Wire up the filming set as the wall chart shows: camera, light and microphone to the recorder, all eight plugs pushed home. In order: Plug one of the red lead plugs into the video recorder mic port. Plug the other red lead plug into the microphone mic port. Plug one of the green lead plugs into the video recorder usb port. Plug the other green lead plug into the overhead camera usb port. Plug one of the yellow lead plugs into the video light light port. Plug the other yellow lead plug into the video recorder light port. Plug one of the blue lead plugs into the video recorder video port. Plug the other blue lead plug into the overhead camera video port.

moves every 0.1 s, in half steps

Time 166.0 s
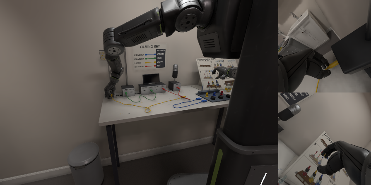C519 R645550472503569572488429569030t512518604i520561605m505561605r492533556l482533550e655542351 L444577451516598507590483540009t513473605i520452606m505451606r492466555l482467550e470489394

Lt500495500i500506500m500506500
Lt500494499m500506499
Lt500499499i499502499m500506499
Lm500507499
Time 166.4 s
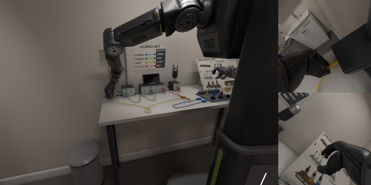C519 R645550472503569572488429569030t512518604i520561605m505561605r492533556l482533550e655542351 L444577451516598507590483540002t513471605i520456606m506457606r492466555l482467550e470489394

Lt500495499i499505499m500502499
Lt501489497i499506498m499503497r499500499l500500499
Lt501484495i498508497m499504496r499500497l500500498
Lt501484495m499506497
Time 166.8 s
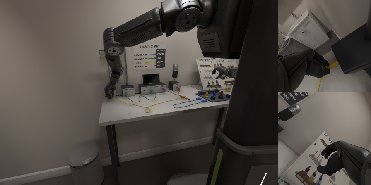C519 R645550472503569572488429569030t512518604i520561605m505561605r492533556l482533550e655542351 L444577451516598507590483540000t513470605i521457606m505457605r491466554l482467549e470489394

L503496499i497508497l501500498
Lm499506497r500500498l501500498
Lr500500498
Lr500500498l500500498
hold
Lr500500498l500500498
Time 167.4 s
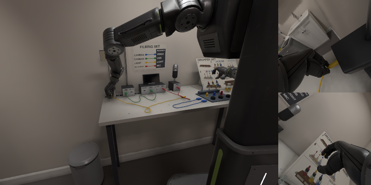C519 R645550472503569572488429569030t512518604i520561605m505561605r492533556l482533550e655542351 L444577451516598507590483540000t512469605i520456606m505457605r491466550l482467546e470489394

L501498503
L500498504
L500498507r500499498l500499498
hold
